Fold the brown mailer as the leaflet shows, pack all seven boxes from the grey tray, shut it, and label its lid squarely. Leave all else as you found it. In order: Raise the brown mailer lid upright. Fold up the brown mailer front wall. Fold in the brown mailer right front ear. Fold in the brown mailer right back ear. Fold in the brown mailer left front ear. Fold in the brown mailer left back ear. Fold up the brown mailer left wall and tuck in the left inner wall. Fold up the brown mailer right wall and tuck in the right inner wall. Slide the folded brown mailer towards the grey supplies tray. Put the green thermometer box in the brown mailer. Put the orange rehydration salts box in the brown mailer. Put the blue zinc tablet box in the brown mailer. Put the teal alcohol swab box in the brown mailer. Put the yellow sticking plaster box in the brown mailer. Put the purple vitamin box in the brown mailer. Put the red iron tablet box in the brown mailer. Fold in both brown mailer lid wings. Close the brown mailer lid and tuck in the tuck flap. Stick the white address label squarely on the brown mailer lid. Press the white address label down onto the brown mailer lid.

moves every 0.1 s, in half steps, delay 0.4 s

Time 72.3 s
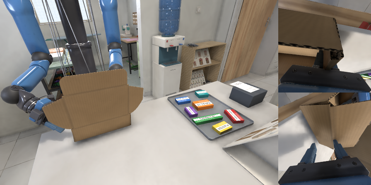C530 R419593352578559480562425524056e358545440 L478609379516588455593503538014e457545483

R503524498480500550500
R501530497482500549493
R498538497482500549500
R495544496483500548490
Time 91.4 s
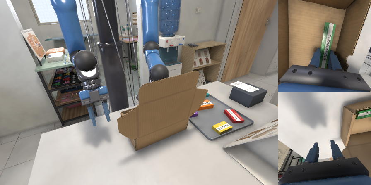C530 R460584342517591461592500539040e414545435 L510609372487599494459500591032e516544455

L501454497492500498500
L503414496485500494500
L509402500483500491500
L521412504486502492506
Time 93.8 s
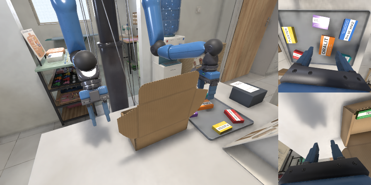C530 R460584342517591461592500539040e414545435 L580592393503600494482507598074e527543458

L499562498
L500534500
L498510501
hold
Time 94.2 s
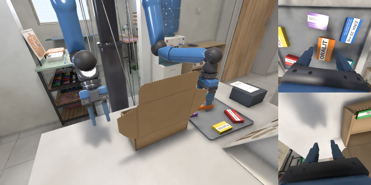C530 R460584342517591461592500539040e414545435 L580603394500600499482501598074e528543456

L500498500500500500475
hold
L500500500
hold
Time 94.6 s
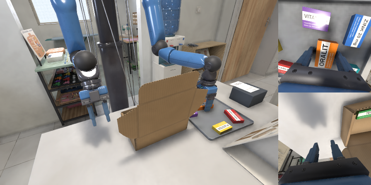C530 R460584342517591461592500539040e414545435 L580609394500600500482500598074e529543455

hold
hold
L500492500
L500456500
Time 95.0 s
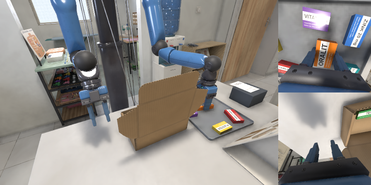C530 R460584342517591461592500539040e414545435 L580609394500600500482500598055e529543455

L500424500
L500442500
hold
L500498500
hold
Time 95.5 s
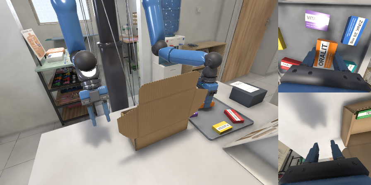C530 R460584342517591461592500539040e414545435 L580603393500600500482500598055e529543455

L495496496499502498500
L469480476498522497500
L437462457497544495500
L420458451497552495500
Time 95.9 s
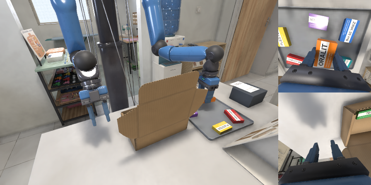C530 R460584342517591461592500539040e414545435 L580598394500600500482500598055e529543455

L415462451498552497500
L412468453498552497500
L410472454498550497500
L408478457498548497500
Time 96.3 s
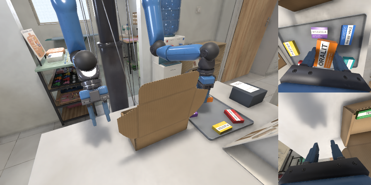C530 R460584342517591461592500539040e414545435 L568592386503600498509502600055e526543455

L408480457497548495500
L407486456498546497500
L407492451496544497500
L407498449496544497500
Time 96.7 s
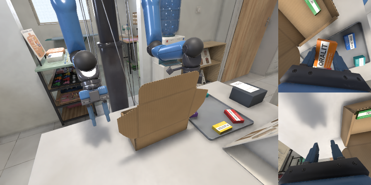C530 R460584342517591461592500539040e414545434 L551586377505600495541502591055e523543454

L409502448498544497500
L412506444498542497500
L417516445499538498500
L435536456503530501500
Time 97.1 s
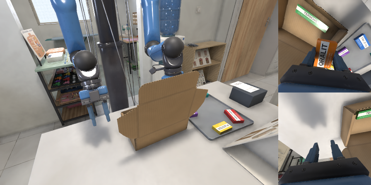C530 R460584342517591461592500539040e414545434 L528584366507599491573501568055e518542449

L454556471507520505500
L477580488514510508500
L493592499517504509500
L502578503510500506500
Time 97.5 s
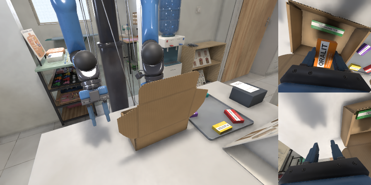C530 R460584342517591461592500539040e414545434 L512587355506599489588500547055e514540442

L503554501504498503514
L501526502500498500511
L501506502
hold
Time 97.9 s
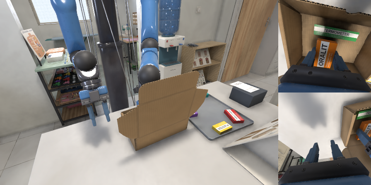C530 R460584342517591461592500539040e414545435 L507606353500600500592500540055e513536432

hold
hold
L500494500
L502454499494500497500
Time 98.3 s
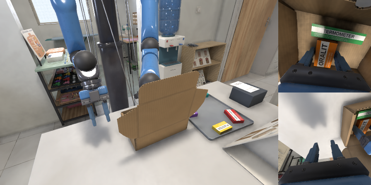C530 R460584342517591461592500539040e414545435 L507609353500600500591500541069e513536432

L502414499485500494500
L506402503483498494500
L515412515485490494500
L538444540492472498500
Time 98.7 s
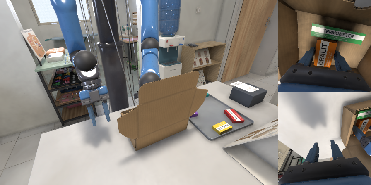C530 R460584342517591461592500539040e414545435 L507608353501600499591500541066e513536432

L559476565497452504500
L571494578501444506500
L572500581501442506500
L572502584501442506500
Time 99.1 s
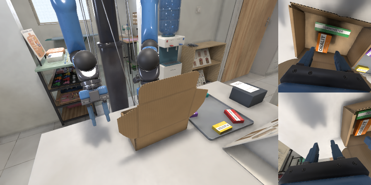C530 R460584342517591461592500539040e414545434 L510588355505599487589501546066e513540440

L570504585501442506503
L569506583501442506500
L571508582501442506500
L571512582500442504500
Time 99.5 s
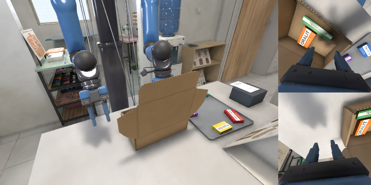C530 R460584342517591461592500539040e414545435 L525587372505599489562505578066e517544454

L571516582500442504497
L571518582501444506500
L565518576501450506500
L540512547501468502500
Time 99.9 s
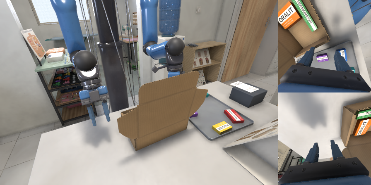C530 R460584342517591461592500539040e414545435 L540588390504600492523507597066e517545469

L513506516
hold
L500500500
hold
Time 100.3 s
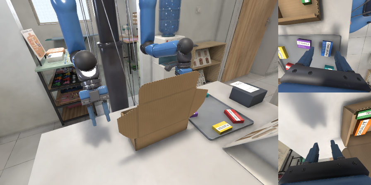C530 R460584342517591461592500539040e414545435 L554591406502600493484508598063e512545477

hold
hold
hold
L509540500506500503500
L516578500513500507500
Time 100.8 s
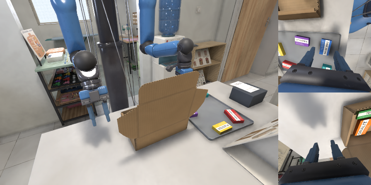C530 R460584342517591461592500539040e414545435 L555592407503600493482507598063e512545478

L512582500512498505500
L504564500
L500536500
hold
hold
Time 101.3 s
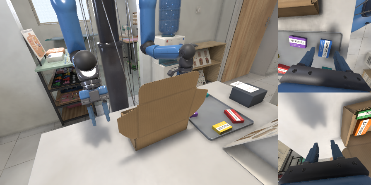C530 R460584342517591461592500539040e414545435 L557603407500600499482501598063e514545474

L498498501498500501475
hold
hold
hold
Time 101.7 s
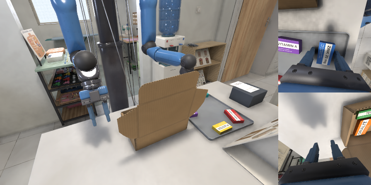C530 R460584342517591461592500539040e414545435 L557609407500600500481500598063e514545474

hold
hold
hold
hold
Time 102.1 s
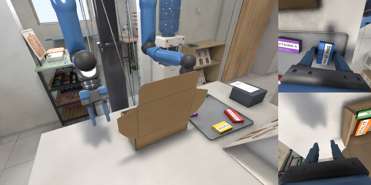C530 R460584342517591461592500539040e414545435 L557609407499600500481500598056e514545474

L500492500
L500456500
L500424500
L500444500
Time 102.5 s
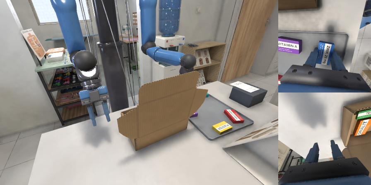C530 R460584342517591461592500539040e414545435 L557609407500600500481500598044e514545474

L500480500502500499500
hold
hold
L500500500
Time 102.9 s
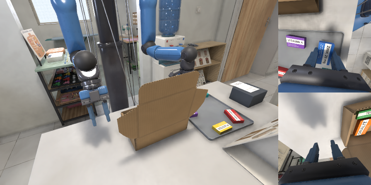C530 R460584342517591461592500539040e414545434 L557598407500600499481501598044e514545474

hold
L488486482499520498500
L469462449497556495500
L456448421496580493500
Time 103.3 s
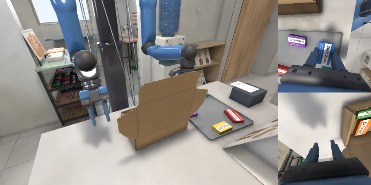C530 R460584342517591461592500539040e414545435 L557598407500600500481500598044e514545474

L449450412495586491500
L445460409495586491500
L441472407496582493500
L440486408495576496500
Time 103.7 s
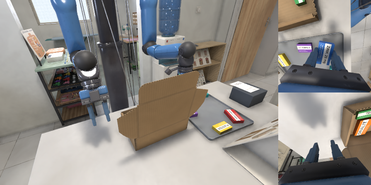C530 R460584342517591461592500539040e414545435 L553593400503600498509501600044e515545472

L439498406495570496500
L444516416498558497500
L454538434502544499500
L469566457509528504500
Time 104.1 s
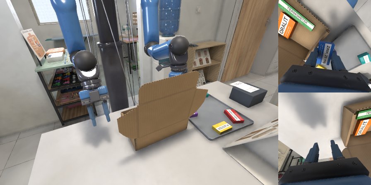C530 R460584342517591461592500539040e414545434 L539585377506599492572502570044e519544458

L487594484517512509500
L497594502516502507500
L501570506506498503500
L502540503501498502514
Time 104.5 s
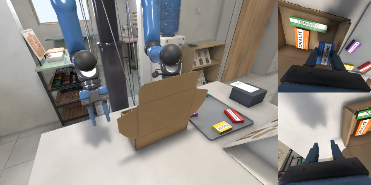C530 R460584342517591461592500539040e414545435 L529591363505599491590500543044e518542449

L501516502500498500511
hold
L500498500500500500500
hold
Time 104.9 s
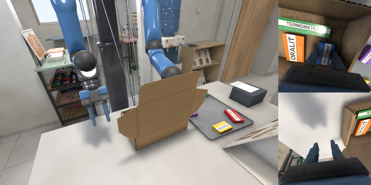C530 R460584342517591461592500539040e414545435 L528608362500600500592500540044e519540442

hold
L501500502
hold
L500476500496500497500
L501430497488500495500
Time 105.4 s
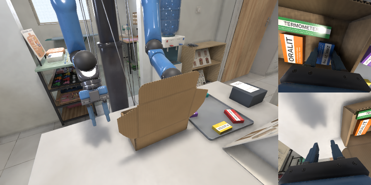C530 R460584342517591461592500539040e414545435 L528609362500600500591500540044e519540441

L504404500483498494500
L510404506484496493500
L528430526489486497505
L555468550496468500500
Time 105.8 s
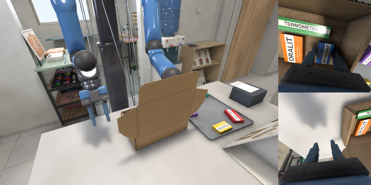C530 R460584342517591461592500539040e414545435 L528607362501600499591500540055e519540442

L574494567500458504504
L578502575501454506500
L578504578500454504500
L578506578500454504500
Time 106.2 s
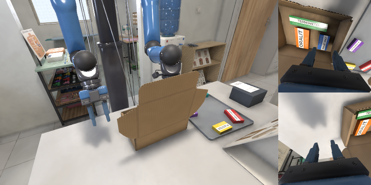C530 R460584342517591461592500539040e414545435 L531588364505599487589501545055e519543450

L577506576500452504504
L577508576502452503500
L578508575503452505505
L579510577501454506500
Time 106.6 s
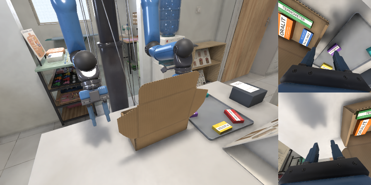C530 R460584342517591461592500539040e414545435 L548588380505599489569504572059e519545461

L579508577500454504504
L578508575502452503500
L577508576502454503500
L578508575502454503500
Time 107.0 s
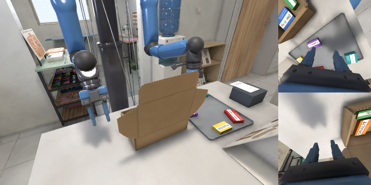C530 R460584342517591461592500539040e414545435 L567589399504600491535507593064e519545468

L562506557502464503500
L531504526501484502500
L507502508500496500504
hold
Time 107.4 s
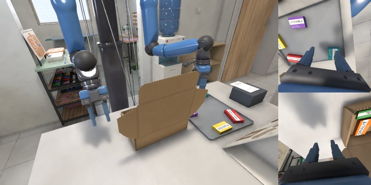C530 R460584342517591461592500539040e414545435 L582591413503600492505507600066e520545468

hold
hold
hold
L502500499502500499497
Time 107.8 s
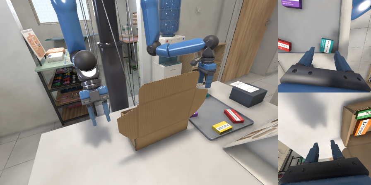C530 R460584342517591461592500539040e414545435 L590592421502600493488507599066e522545468

hold
hold
hold
L500540500506500503496
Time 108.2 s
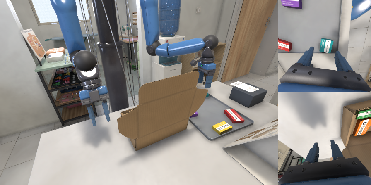C530 R460584342517591461592500539040e414545435 L590592421503600493489507599070e522545467

L500578500513500507500
L500582500
L502564499503498501500
L500536500
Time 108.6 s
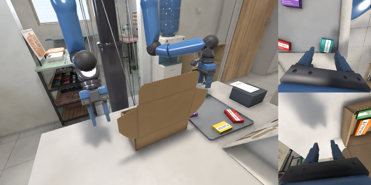C530 R460584342517591461592500539040e414545434 L590592421503600494489507599067e522545467

hold
L498498501
L498498501500500500479
hold
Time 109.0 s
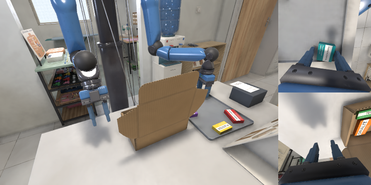C530 R460584342517591461592500539040e414545435 L590608421500600500488500599066e524545466

hold
hold
hold
hold
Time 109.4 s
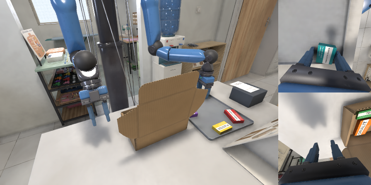C530 R460584342517591461592500539040e414545435 L590609421500600500488500599066e524545466

L500492500500500500494
L500456500
L500424500
L498444501
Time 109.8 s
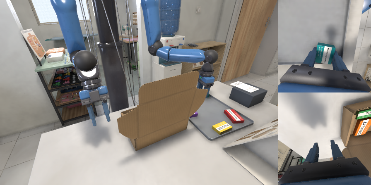C530 R460584342517591461592500539040e414545435 L590609421500600500488500599051e524545466

L498480501
hold
hold
hold
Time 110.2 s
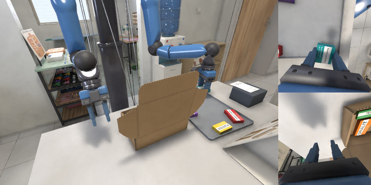C530 R460584342517591461592500539040e414545434 L590599420500600500488500599051e524545466

hold
L466490468499518498500
L434482438498534497500
L419478428497538495500
L417478429496538497500
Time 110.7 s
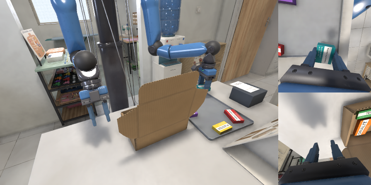C530 R460584342517591461592500539040e414545435 L590598421500600500488500599051e524545466

L416478432496538497500
L417476434496538497500
L416476432496538497500
L416476432498538497500
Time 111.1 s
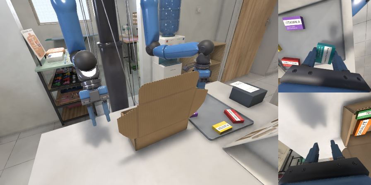C530 R460584342517591461592500539040e414545435 L576594408503600499511501599051e521545467

L415478433498538497500
L413480434497538499500
L413482434497538499500
L414484431496538497500
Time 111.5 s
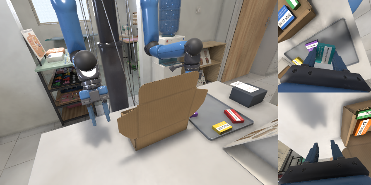C530 R460584342517591461592500539040e414545434 L558590393505600496539502592051e519545466

L414490431498538497500
L412494432498536497500
L411498430496536497500
L414504431496536497500
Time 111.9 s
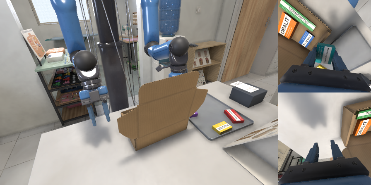C530 R460584342517591461592500539040e414545434 L539585379506600493564502577051e519545460

L417512434497536499500
L427524442500532500500
L453556464512520505500
L478582489522506511500
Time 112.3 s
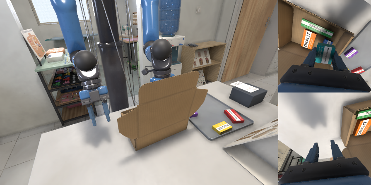C530 R460584342517591461592500539040e414545434 L520585364507599489582501557051e516543450

L493574499517500509500
L500552500506500503514
L501526502501500502511
hold
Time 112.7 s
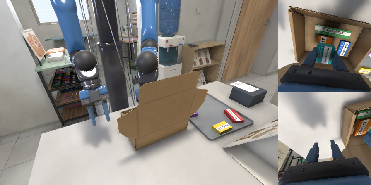C530 R460584342517591461592500539040e414545435 L506597354502600497591499540051e513538436

hold
hold
hold
L502492499497500499500
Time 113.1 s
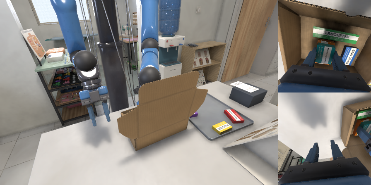C530 R460584342517591461592500539040e414545435 L506604355500600500591500540063e513537434

L503452496490500494500
L506414499482500492500
L527418512482500492505
L555444529490500494500
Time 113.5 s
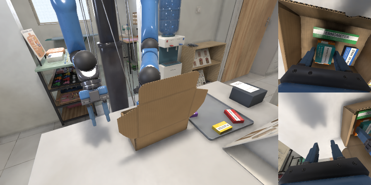C530 R460584342517591461592500539040e414545435 L506603354500600499591500540062e513537434

L581468539
L596486545502502499508
L601498547503502501500
L603500546503500501503
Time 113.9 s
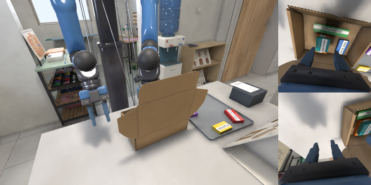C530 R460584342517591461592500539040e414545434 L511588356505599488591500540062e513540441

L604504543
L605508537502502499503
L608510529502502499500
L609512519504502500504
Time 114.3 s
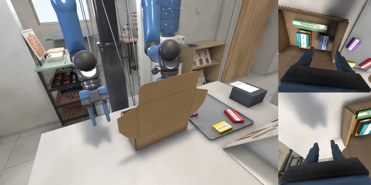C530 R460584342517591461592500539040e414545435 L531586366504599488592501540073e518543449

L609516503
L607518486503500501505
L595516461503502501500
L580512435503502498503
